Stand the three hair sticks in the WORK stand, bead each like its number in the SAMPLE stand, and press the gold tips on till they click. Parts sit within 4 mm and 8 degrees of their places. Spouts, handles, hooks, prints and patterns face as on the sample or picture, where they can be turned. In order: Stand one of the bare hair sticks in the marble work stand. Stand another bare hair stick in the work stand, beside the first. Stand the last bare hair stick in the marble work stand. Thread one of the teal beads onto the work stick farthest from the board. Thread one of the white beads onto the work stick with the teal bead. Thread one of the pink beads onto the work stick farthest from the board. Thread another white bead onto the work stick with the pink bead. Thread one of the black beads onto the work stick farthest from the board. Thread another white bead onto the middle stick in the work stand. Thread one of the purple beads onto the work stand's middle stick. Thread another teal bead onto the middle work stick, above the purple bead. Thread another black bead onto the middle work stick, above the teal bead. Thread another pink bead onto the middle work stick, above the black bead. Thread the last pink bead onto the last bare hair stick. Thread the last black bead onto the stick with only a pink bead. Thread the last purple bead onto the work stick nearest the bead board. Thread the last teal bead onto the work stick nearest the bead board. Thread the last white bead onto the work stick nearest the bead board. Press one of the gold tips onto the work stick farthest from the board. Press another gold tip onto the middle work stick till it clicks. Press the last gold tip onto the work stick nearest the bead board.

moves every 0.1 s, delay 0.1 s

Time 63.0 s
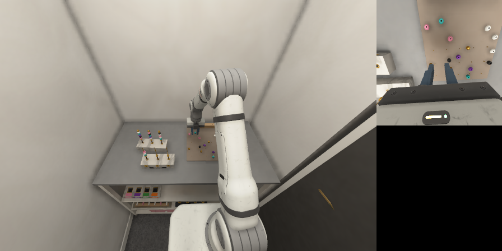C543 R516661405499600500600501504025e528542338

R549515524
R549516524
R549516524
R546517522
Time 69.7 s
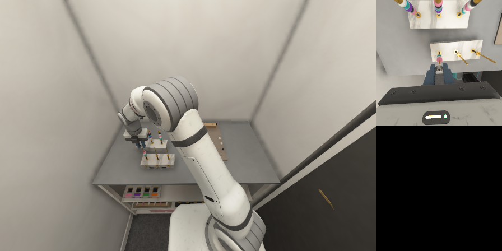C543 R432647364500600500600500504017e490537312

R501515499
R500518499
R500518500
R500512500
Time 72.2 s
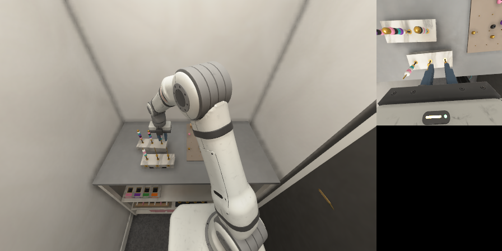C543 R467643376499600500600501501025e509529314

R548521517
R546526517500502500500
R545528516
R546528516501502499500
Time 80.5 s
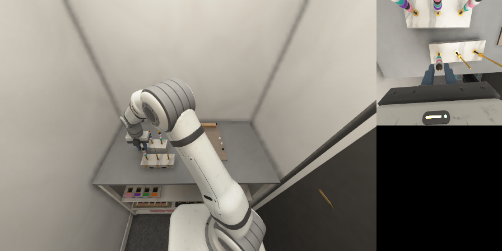C543 R433649364500600499600500504027e490537312

R530481509
R542490513
R550497515
R554500516
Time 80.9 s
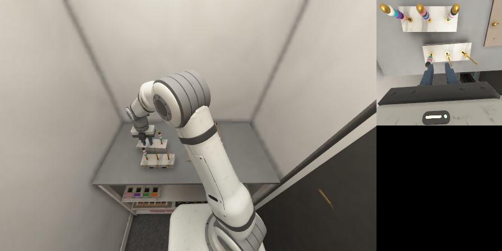C543 R447643368500600499600500504027e500531312

R555500516
R554501516
R553503516
R553507516
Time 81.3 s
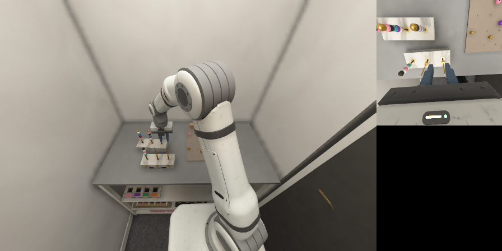C543 R470643375500600499600500504027e511528313

R553512516
R552516515
R551518515
R551518515
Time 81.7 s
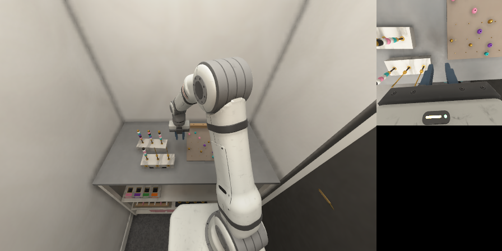C543 R492649382500600499600500504027e519529318

R551518515
R551518515
R551517515
R551517515
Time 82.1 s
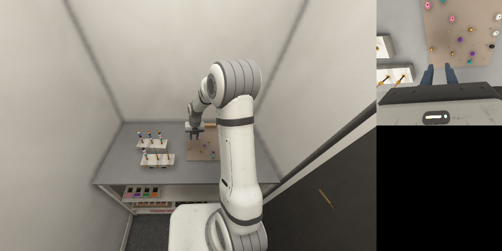C543 R513656388500600499600500504027e527532326

R551518515
R551519515
R551518516
R551517515
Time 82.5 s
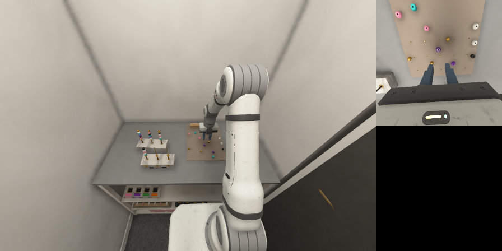C543 R535664395500600499600501504027e538538334

R550518515
R546519514
R540520512
R527520508
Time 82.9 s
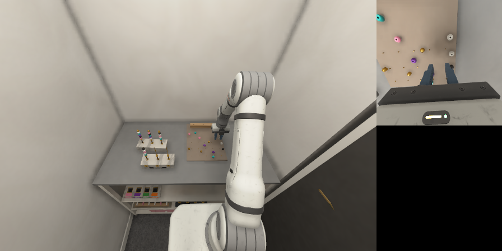C543 R555672402499600499600501504027e548546341

R515519504
R506511501
R501503500
R499499500501500500500
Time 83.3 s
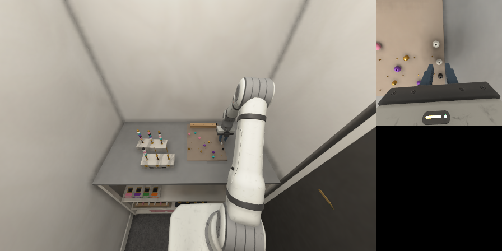C543 R561678403500600499600500504027e551549344

R499500500
hold
R500501500
R500507499
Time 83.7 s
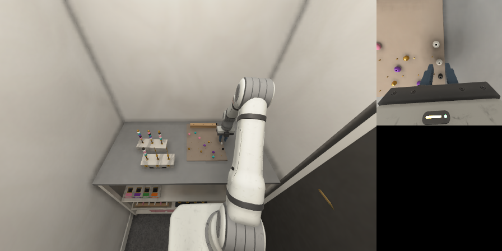C543 R561678403500600500600500504027e551549344

R500514499
R500518499
R500517500
R499513500
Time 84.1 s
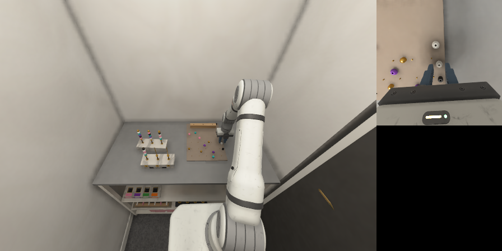C543 R561684403500600500600500504027e551553347

R499509500
R500505500
hold
hold
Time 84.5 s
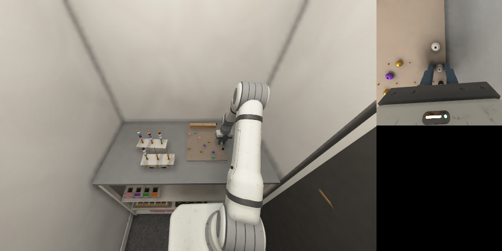C543 R561688403500600500600500504027e552555348

R500499500500500500488
hold
hold
hold
hold
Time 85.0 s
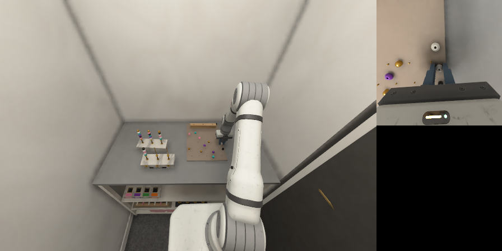C543 R561688403500600500600500504017e552555348

hold
R500488499
R498476499
R492469497
R483470494
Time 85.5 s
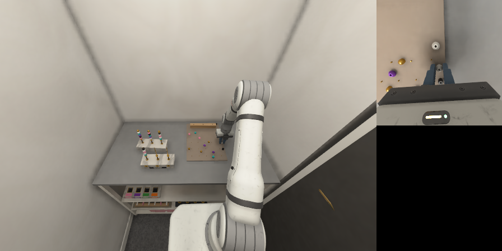C543 R560681403500600500600500504017e550549344

R470474490
R458477485
R452479483
R452480484
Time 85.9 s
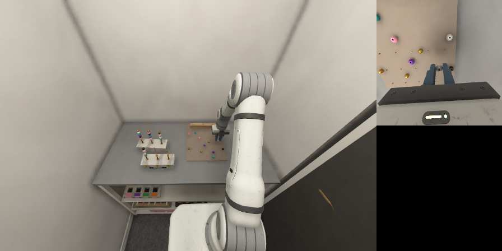C543 R547670398500600500600500504017e541540336

R452480484
R451480483
R451480483
R452480483
